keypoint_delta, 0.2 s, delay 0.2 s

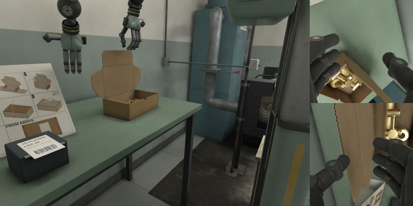R -140 -6 1050, -21 97 13, 83 25 -50, 32, tips 0 -25 145, 23 24 147, 0 24 147, -23 24 146. L -344 78 832, -20 88 43, -30 -47 83, 59, tips 0 39 145, 23 -38 147, 0 -37 147, -23 -38 147. Base. Camera 336, 1 28 96, 100 -2 0

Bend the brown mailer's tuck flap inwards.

R472488503503500497495499502t500500500i500500501m500500500r500500500 L500500499497496504500501497t500500500m500500500r500500500 B500500500
